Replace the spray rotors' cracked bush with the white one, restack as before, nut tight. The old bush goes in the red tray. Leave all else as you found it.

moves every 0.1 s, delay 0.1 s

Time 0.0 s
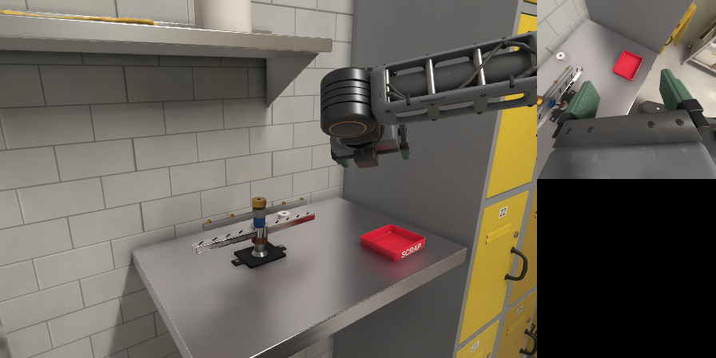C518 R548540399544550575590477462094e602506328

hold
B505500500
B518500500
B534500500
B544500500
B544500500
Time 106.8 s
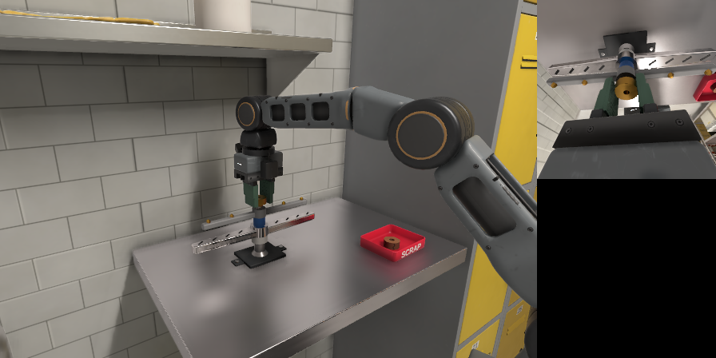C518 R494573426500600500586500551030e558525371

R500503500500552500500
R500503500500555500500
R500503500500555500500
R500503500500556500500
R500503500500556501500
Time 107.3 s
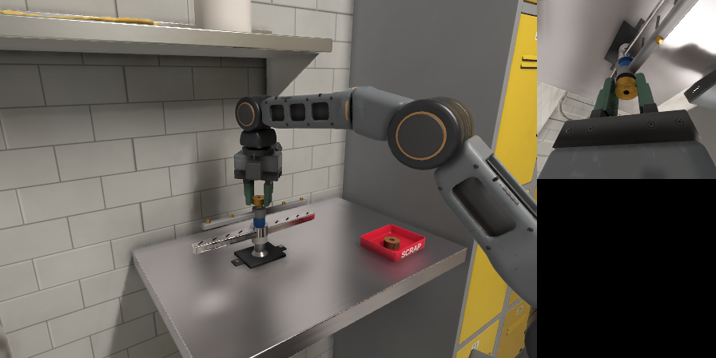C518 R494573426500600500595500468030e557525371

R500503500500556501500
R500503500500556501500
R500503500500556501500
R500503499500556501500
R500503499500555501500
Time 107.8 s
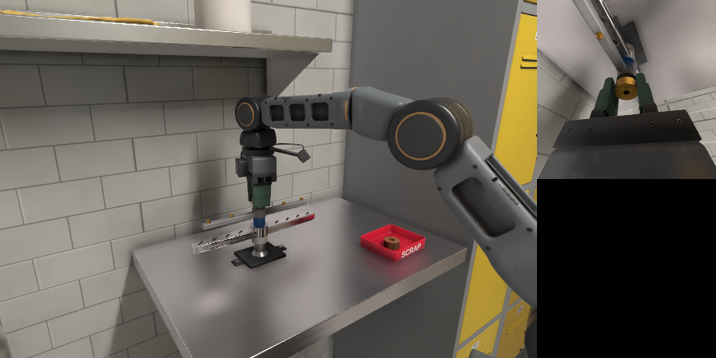C518 R494573426501600500520500402030e557525371

R500503499500555501500
R500503500500556501500
R500503500500557500500
R500503499500556500500
R500503499500556501500
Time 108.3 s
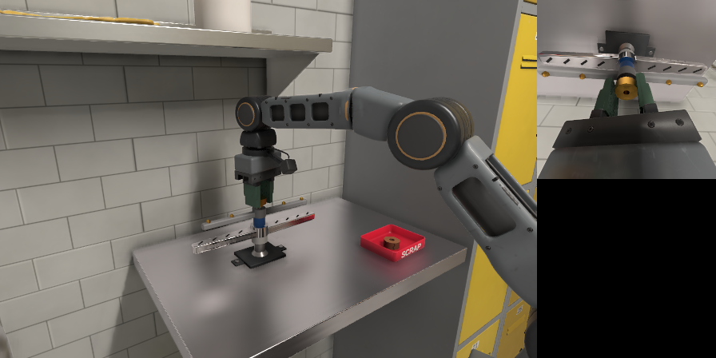C518 R494574426500600500419500442030e557525371

R500503499500555501500
R500503499499556500500
R500503499499556500500
R500503499500556501500
R500502499499555501500
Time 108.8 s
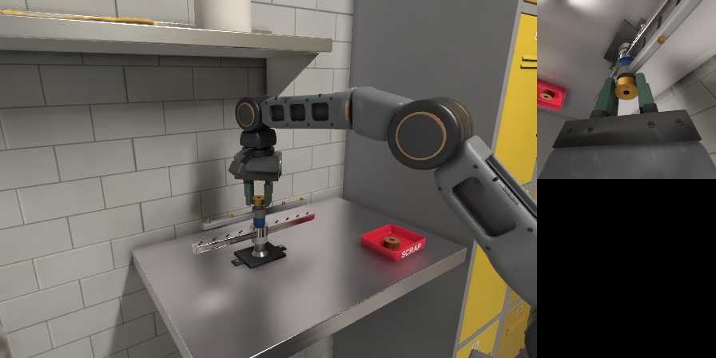C518 R494574426500600500405500531030e557525371

R500501499499556501500
R500500499500556501500
R500499499500556501500
R500499499500556501500
R500498499500555501500
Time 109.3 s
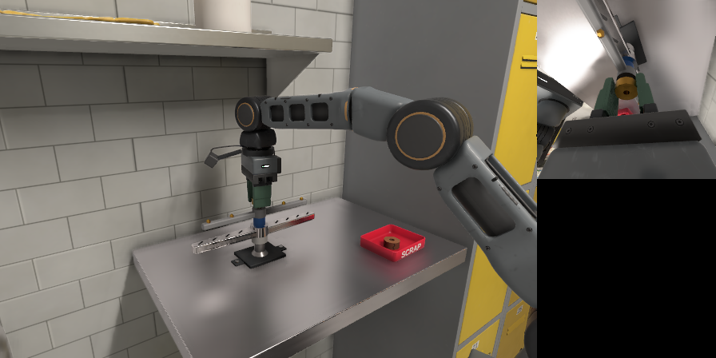C518 R494574426501600500478500597030e557525371

R500497499500548501500
R500496499500539501500
R500496500500523501500
hold
hold
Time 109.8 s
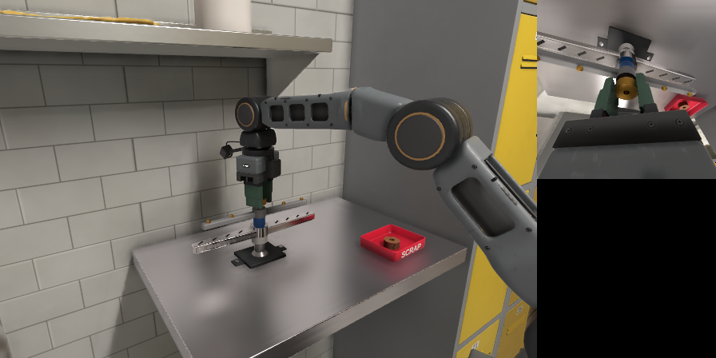C518 R494574426501600499553500585030e557525371

hold
R500496499501500501511
hold
hold
hold
R500499500500500500500
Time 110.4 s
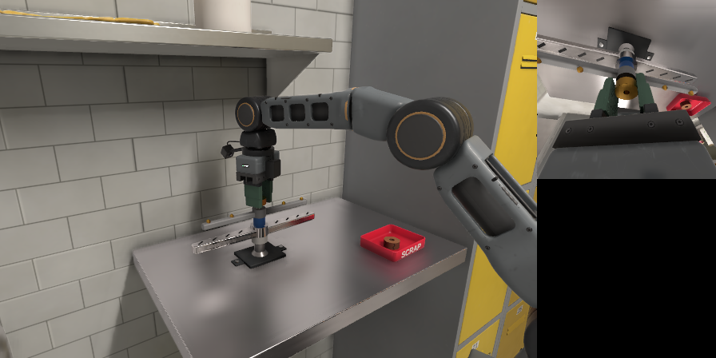C518 R494572426500600500553500585039e558525371

hold
R500502500500492500500
R501501500500477500500
R500502500500462500500
R500503501500452500500
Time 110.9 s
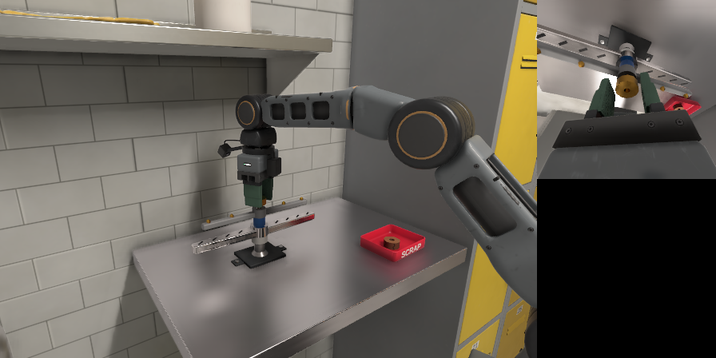C518 R494573426500600500532500595041e558525371

R500502500500447500500
R500501500500445500500
R500500500500445500500
R500500500500445500500
R500500500500445500500
